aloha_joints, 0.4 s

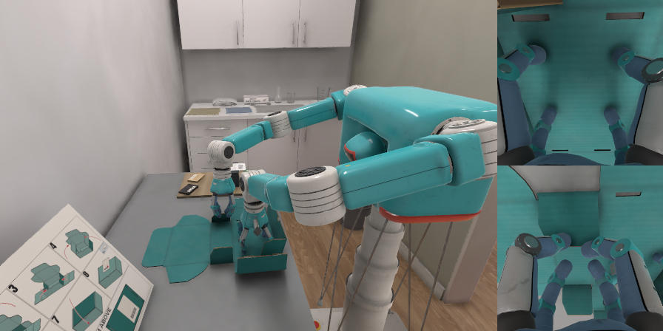R joints 74 15 -66 53 80 -78 -90, 550 -27 867, 0 18 -98, -74 66 12, 30, tips 0 -22 123, 11 0 119, 0 22 123, -22 0 123. L joints 77 26 -89 83 -99 70 122, 450 66 815, 0 -1 -100, 66 75 -1, 85, tips 0 49 123, 51 0 123, 0 -49 123, -50 0 123. Torso joints 462. Base. Camera 477 745 1374, -2 -92 -40, -100 2 -1
[1.341, 0.455, -1.550, 1.442, -1.720, 1.229, 2.128, 0.67, 0.000, 0.049, 0.123, 0.051, 0.000, 0.123, 0.000, -0.049, 0.123, -0.050, 0.000, 0.123, 1.297, 0.268, -1.144, 0.917, 1.389, -1.358, -1.569, 0.24, 0.000, -0.022, 0.123, 0.011, 0.000, 0.119, 0.000, 0.022, 0.123, -0.022, 0.000, 0.123, 0.462, 0.000, 0.000, 0.000]

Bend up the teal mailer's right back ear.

[1.326, 0.437, -1.564, 1.417, -1.733, 1.215, 2.120, 0.67, 0.000, 0.050, 0.123, 0.036, 0.000, 0.124, 0.000, -0.048, 0.124, -0.057, 0.000, 0.123, 1.371, -0.009, -1.220, 0.497, 1.329, -1.369, -1.653, 0.24, 0.000, -0.021, 0.123, 0.042, 0.000, 0.127, 0.000, 0.022, 0.123, -0.022, 0.000, 0.123, 0.462, 0.000, 0.000, 0.000]
